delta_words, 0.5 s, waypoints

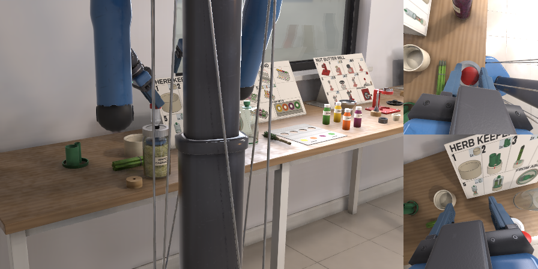R -64 265 1855, -26 85 46, 88 0 48, 72. L -150 341 1593, 50 82 28, 49 0 -87, 37. Base. Camera 597, 0 27 96, 100 0 0

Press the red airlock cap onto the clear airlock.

R away 1 L down 1 tipaway 0 open 15 B500501500
